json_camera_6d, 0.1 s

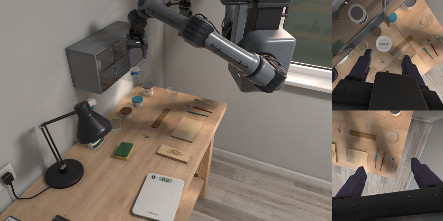R 83 -438 1560, -12 86 50, 5 -49 87, 94. L -142 -263 1365, -9 58 81, 97 -14 20, 66. Base. Camera 1872, 0 -81 -58
{"right": {"position": [0.083, -0.438, 1.560], "rotation": [-0.992, -0.127, -0.013, 0.052, -0.494, 0.868], "gripper": 0.094}, "left": {"position": [-0.142, -0.263, 1.365], "rotation": [-0.232, -0.803, 0.549, 0.969, -0.140, 0.205], "gripper": 0.066}, "base": [0.000, 0.000, 0.000]}

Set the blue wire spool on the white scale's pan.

{"right": {"position": [0.083, -0.438, 1.560], "rotation": [-0.992, -0.127, -0.013, 0.052, -0.493, 0.868], "gripper": 0.094}, "left": {"position": [-0.149, -0.253, 1.380], "rotation": [-0.205, -0.795, 0.570, 0.976, -0.126, 0.175], "gripper": 0.066}, "base": [0.000, 0.000, 0.000]}
